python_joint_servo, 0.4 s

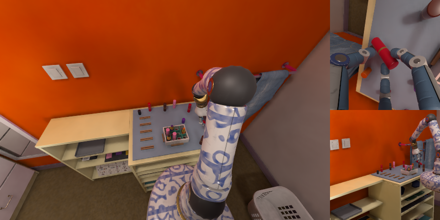R joints 18 22 2 112 -27 49 -71, 440 -193 946, -9 -32 -94, 25 91 -33, 30, tips 0 -28 146, 17 10 151, -18 11 151. Torso joints 527. Base. Camera 18 137 1551, 67 -12 -73, -18 -98 0
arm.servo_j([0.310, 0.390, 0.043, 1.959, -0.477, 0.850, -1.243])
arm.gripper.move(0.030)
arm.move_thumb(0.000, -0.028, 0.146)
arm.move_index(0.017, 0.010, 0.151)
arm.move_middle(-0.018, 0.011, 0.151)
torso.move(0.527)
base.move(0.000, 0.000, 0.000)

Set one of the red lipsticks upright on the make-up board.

arm.servo_j([0.589, 0.392, 0.163, 1.919, -0.123, 0.837, -1.658])
arm.gripper.move(0.015)
arm.move_thumb(0.000, -0.027, 0.147)
arm.move_index(0.013, 0.009, 0.150)
arm.move_middle(-0.014, 0.010, 0.150)
